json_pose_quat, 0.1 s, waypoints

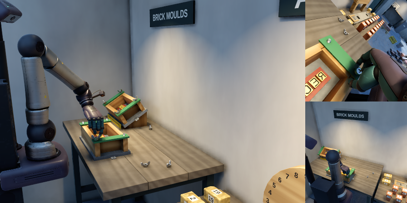R 318 59 121, 0 0 -100, 22 -98 0, 20, tips 15 20 124, 16 67 125, 7 44 74, -10 40 66, -21 39 59. Base. Camera -68 -1269 575, 45 87 -22, 89 -46 -2
{"arm": {"position": [0.318, 0.059, 0.121], "rotation": [0.001, 0.994, 0.109, -0.001], "gripper": 0.020, "thumb": [0.015, 0.020, 0.124], "index": [0.016, 0.067, 0.125], "middle": [0.007, 0.044, 0.074], "ring": [-0.010, 0.040, 0.066], "little": [-0.021, 0.039, 0.059]}, "base": [0.000, 0.000, 0.000]}

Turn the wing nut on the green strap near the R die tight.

{"arm": {"position": [0.300, 0.042, 0.121], "rotation": [0.000, 0.997, 0.082, 0.000], "gripper": 0.022, "index": [0.015, 0.073, 0.126], "ring": [-0.010, 0.041, 0.065]}, "base": [0.000, 0.001, 0.000]}
